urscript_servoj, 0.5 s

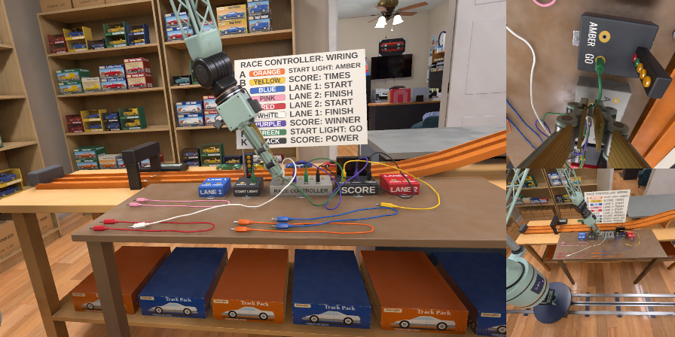R joints -52 48 114 -91 23 139, 622 548 76, 48 -1 -88, 0 100 -1, 11. Torso joints 200. Base. Camera 708 -307 303, -17 95 -25, 99 16 -7
servoj([-0.9083, 0.8422, 1.9927, -1.5936, 0.3943, 2.4341])
rq_move(239)
set_torso([0.200])
set_base([0.000, 0.000, 0.0000])

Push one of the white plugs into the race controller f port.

servoj([-0.9066, 0.8673, 1.9895, -1.6418, 0.3946, 2.4854])
rq_move(254)
set_base([0.000, 0.000, -0.0001])
